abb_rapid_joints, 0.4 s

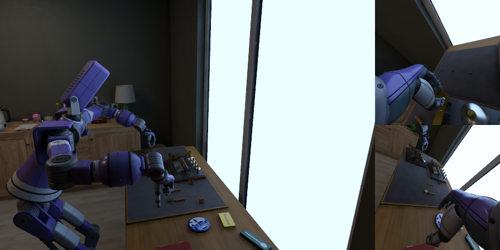R joints 116 82 -88 83 122 -71 -63, 471 -430 205, 0 0 -100, 54 84 0, 47, tips 15 4 124, 15 89 126, 7 43 74, -10 40 66. L joints 127 72 -120 100 47 -65 93, 526 458 114, 2 2 -100, -66 -75 -3, 18, tips 16 -31 124, 24 -64 125, 6 -63 125, -11 -43 56. Torso joints 419. Base. Camera 341 -1270 748, 26 93 -27, 96 -27 0
T_ROB_R: MoveAbsJ [115.5,82.3,-88.2,82.7,121.8,-70.8,-62.5], vmax, fine, tool0;
T_ROB_R: g_MoveTo 47.3;
T_ROB_R: Set_thumb [15.0,4.0,124.3];
T_ROB_R: Set_index [15.1,89.3,125.6];
T_ROB_R: Set_middle [6.5,43.3,74.1];
T_ROB_R: Set_ring [-9.9,40.2,65.7];
T_ROB_L: MoveAbsJ [127.0,72.1,-120.0,100.1,47.3,-65.3,93.0], vmax, fine, tool0;
T_ROB_L: g_MoveTo 18.0;
T_ROB_L: Set_thumb [15.6,-30.6,124.3];
T_ROB_L: Set_index [24.0,-64.0,124.7];
T_ROB_L: Set_middle [5.7,-63.2,125.3];
T_ROB_L: Set_ring [-10.8,-43.3,55.8];
Set_torso [418.5];
Set_base [0.0,0.0,0.0];

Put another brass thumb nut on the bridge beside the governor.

T_ROB_R: g_MoveTo 47.2;
T_ROB_R: Set_thumb [14.9,4.6,124.2];
T_ROB_R: Set_index [15.2,89.5,125.6];
T_ROB_R: Set_middle [6.6,43.3,74.2];
T_ROB_R: Set_ring [-9.9,40.2,65.8];
T_ROB_L: MoveAbsJ [125.6,71.8,-120.2,100.1,45.5,-64.6,94.7], vmax, fine, tool0;
T_ROB_L: g_MoveTo 2.6;
T_ROB_L: Set_thumb [15.6,-40.5,121.5];
T_ROB_L: Set_index [22.6,-59.6,123.2];
T_ROB_L: Set_middle [5.7,-58.0,123.4];
Set_base [-0.2,-0.3,0.0];
